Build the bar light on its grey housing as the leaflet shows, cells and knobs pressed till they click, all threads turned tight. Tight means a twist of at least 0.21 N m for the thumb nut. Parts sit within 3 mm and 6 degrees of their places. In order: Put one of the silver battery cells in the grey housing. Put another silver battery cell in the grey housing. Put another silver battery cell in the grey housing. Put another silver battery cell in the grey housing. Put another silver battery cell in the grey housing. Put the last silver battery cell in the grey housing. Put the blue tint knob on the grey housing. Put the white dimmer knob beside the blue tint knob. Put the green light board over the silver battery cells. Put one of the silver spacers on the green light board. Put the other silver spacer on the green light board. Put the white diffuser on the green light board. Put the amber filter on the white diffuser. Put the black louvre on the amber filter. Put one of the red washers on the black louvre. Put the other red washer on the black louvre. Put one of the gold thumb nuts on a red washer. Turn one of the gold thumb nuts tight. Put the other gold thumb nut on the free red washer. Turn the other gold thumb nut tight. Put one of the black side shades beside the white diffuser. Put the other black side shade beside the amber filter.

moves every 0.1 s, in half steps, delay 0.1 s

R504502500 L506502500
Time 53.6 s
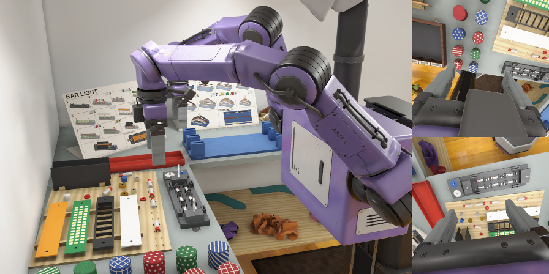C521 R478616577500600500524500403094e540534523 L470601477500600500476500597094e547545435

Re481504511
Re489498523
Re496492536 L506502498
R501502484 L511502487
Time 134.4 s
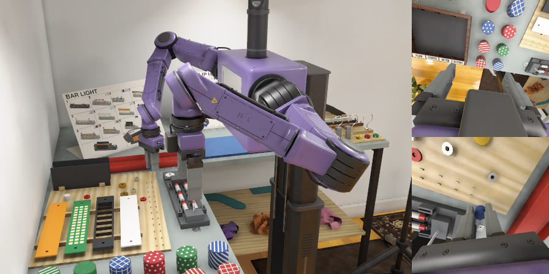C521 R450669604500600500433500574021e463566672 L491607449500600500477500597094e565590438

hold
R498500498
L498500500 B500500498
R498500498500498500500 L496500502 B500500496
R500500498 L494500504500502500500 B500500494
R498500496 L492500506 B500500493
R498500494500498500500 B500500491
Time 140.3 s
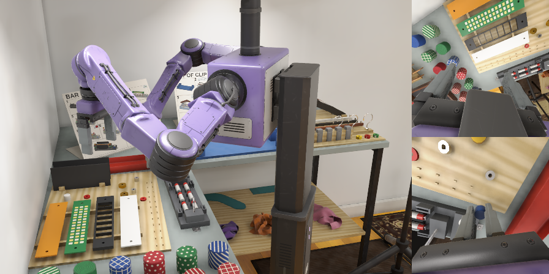C521 R450669605501600500433500575021e492572665 L429608508500600500539500592094e486592454

L510496497
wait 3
R526496503
R552490505500498500500
R584484509500496500500
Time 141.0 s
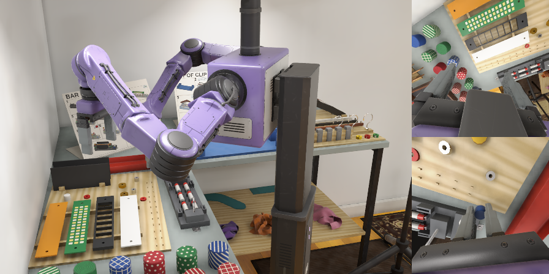C521 R452669605501600500433500575021e493570667 L429607508500600500539500592094e486592454

R606480510500496500500e524476537
R614486508500496500500e526478539
R610496508500496500500e522488533
R586514507e513504523
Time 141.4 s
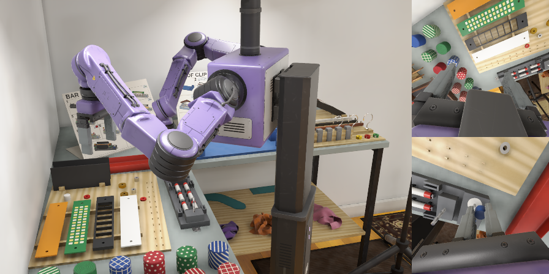C521 R466666606500600500432500573021e496566671 L429607508500600500539500592094e486592454

R560528503500498500500
R532526502
hold
R506506500
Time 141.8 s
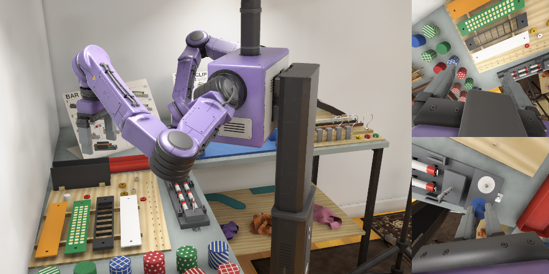C521 R477669607500600500431500572021e497566673 L429607508500600500539500592094e486592454

hold
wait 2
R504502500
R506504500
hold
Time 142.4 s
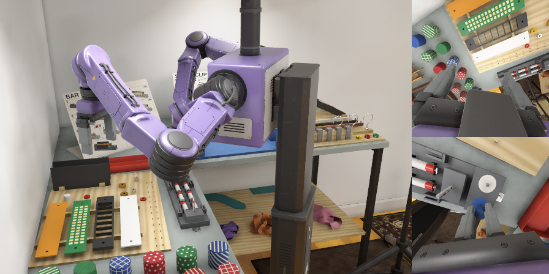C521 R477670607500600500431500572021e497566673 L429607508500600500539500592094e486592454

hold
hold
R502504496
R502504494
R502504494
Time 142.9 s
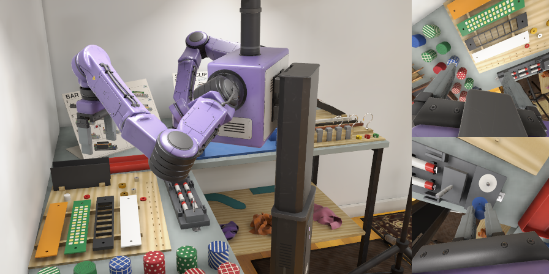C521 R478670607500600500431500572021e497566673 L429607508500600500539500592094e486592454

hold
hold
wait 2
R502506500
R502510500
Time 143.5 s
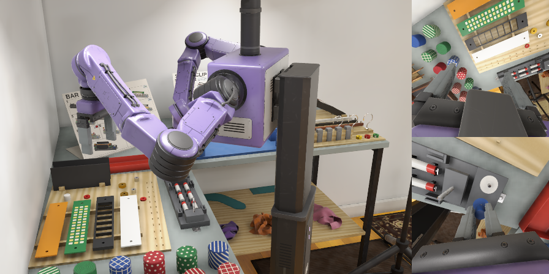C521 R477670607500600500431500572021e497566672 L429607508500600500539500592094e486592454

R502514500
R504514500
R504514500
R504516500
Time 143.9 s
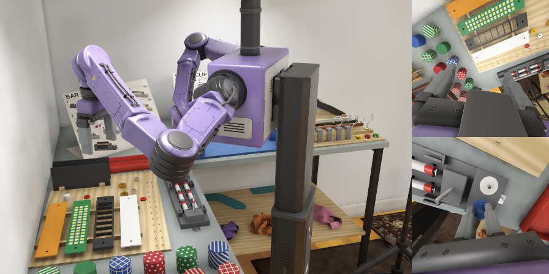C521 R477672607500600500431500572021e496567672 L429607508500600500539500592094e486592454

R504502500
hold
hold
hold
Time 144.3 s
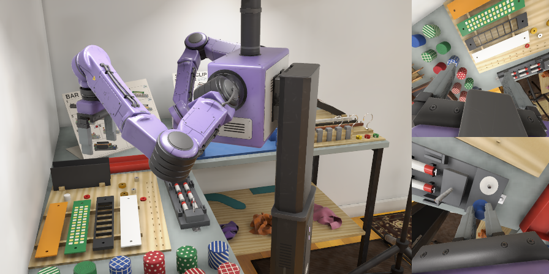C521 R477672607500600500431500572021e496567672 L429608508500600500539500592094e486592454

hold
hold
hold
R504502498502498498500
R504504498
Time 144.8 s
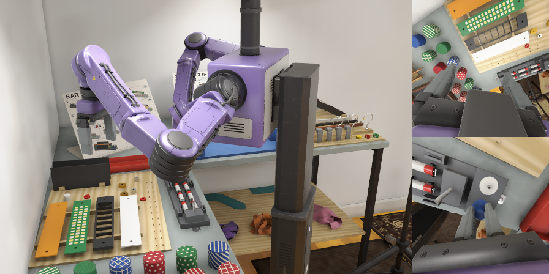C521 R477672607500600500431500572021e496567672 L429607508500600500539500592094e486592454

hold
R506504498
R508504498
hold
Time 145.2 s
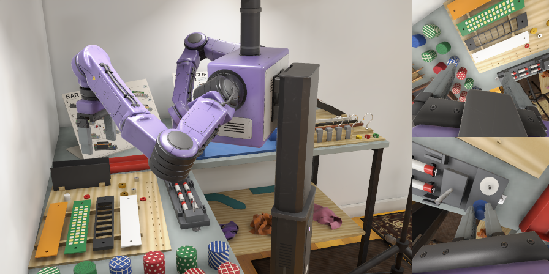C521 R477672607500600501430500571021e496567671 L429607508500600500539500592094e486592454

hold
R510504501
R508504502
hold
R506504502
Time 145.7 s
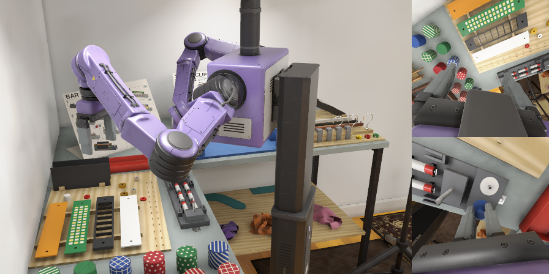C521 R477672607500600500430500571021e496567671 L429607508500600500539500592094e486592454

hold
R504504500
hold
R506504500
hold
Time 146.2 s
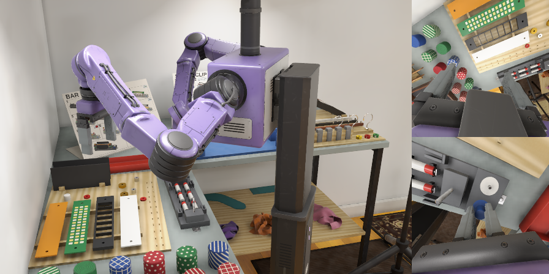C521 R477672607500600501430500572021e496567671 L429607508500600500539500592094e486592454

hold
R506502500
R506500500
hold
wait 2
